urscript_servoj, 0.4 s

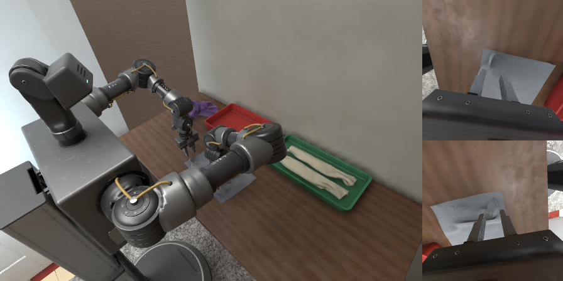R joints 89 12 -117 109 -65 -11 102, 433 -103 907, 2 -1 -100, -99 12 -2, 32. L joints 91 19 -118 107 -63 -8 79, 465 155 916, 2 0 -100, 99 -12 2, 32. Torso joints 834. Base. Camera 44 -563 1755, 45 57 -68, 72 -68 -9
servoj([1.5488, 0.2020, -2.0434, 1.8953, -1.1293, -0.1907, 1.7797]) # right
rq_move(180) # right
servoj([1.5865, 0.3373, -2.0621, 1.8666, -1.1005, -0.1450, 1.3749]) # left
rq_move(181) # left
set_torso([0.834])
set_base([0.000, 0.000, 0.0000])

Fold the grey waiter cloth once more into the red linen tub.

servoj([1.5604, 0.2079, -2.0316, 1.8832, -1.1344, -0.1459, 1.7638]) # right
servoj([1.5993, 0.3321, -2.0479, 1.8537, -1.1123, -0.0982, 1.3707]) # left
set_base([0.000, 0.000, 0.0003])
